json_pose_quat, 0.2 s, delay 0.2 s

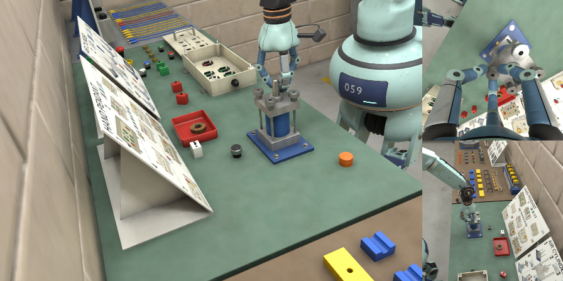R 395 -55 148, 0 0 -100, 99 -15 0, 22, tips 0 -19 147, 17 9 147, -17 10 147. Base. Camera 1046 455 546, -52 -65 -55, -71 69 -15
{"arm": {"position": [0.395, -0.055, 0.148], "rotation": [0.001, 0.758, 0.652, 0.002], "gripper": 0.022, "thumb": [0.000, -0.019, 0.147], "index": [0.017, 0.009, 0.147], "middle": [-0.017, 0.010, 0.147]}, "base": [0.000, 0.000, 0.000]}

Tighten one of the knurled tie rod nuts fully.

{"arm": {"rotation": [0.000, 0.427, 0.904, 0.002], "gripper": 0.030, "thumb": [0.000, -0.023, 0.147], "index": [0.019, 0.010, 0.146], "middle": [-0.020, 0.012, 0.147]}}
